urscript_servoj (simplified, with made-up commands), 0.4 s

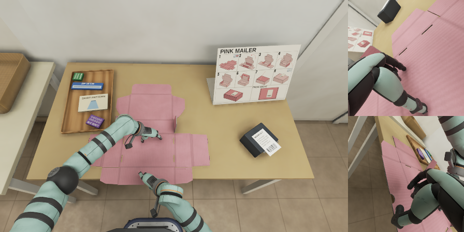R joints 6 12 -37 122 36 -82 22, 341 -9 32, 10 10 -99, 70 70 14, 25, tips 14 13 90, 14 66 91, 5 36 62. L joints 59 15 -49 51 97 -65 -34, 545 -15 13, 1 -2 -100, -18 98 -2, 54, tips 12 8 103, 13 -81 106, 5 -36 62. Torso joints 282. Base. Camera 178 -86 897, 49 -4 -87, -1 -100 4
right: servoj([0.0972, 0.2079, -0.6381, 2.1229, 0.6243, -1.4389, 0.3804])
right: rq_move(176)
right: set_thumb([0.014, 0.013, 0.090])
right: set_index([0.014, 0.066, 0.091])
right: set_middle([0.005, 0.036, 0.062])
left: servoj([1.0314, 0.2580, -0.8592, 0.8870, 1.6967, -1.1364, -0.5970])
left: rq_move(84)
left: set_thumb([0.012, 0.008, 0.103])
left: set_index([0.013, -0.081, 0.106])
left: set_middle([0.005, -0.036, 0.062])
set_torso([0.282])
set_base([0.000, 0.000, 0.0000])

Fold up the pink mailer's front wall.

right: servoj([0.1038, 0.2067, -0.6353, 2.1112, 0.6282, -1.4328, 0.3762])
right: rq_move(175)
right: set_thumb([0.014, 0.014, 0.091])
right: set_index([0.013, 0.065, 0.091])
right: set_middle([0.005, 0.036, 0.063])
left: servoj([1.0166, 0.2476, -0.8471, 0.8586, 1.7056, -1.1202, -0.6471])
left: rq_move(132)
left: set_thumb([0.012, 0.002, 0.104])
left: set_index([0.014, -0.071, 0.108])
left: set_middle([0.005, -0.037, 0.062])
set_base([0.000, 0.000, -0.0001])
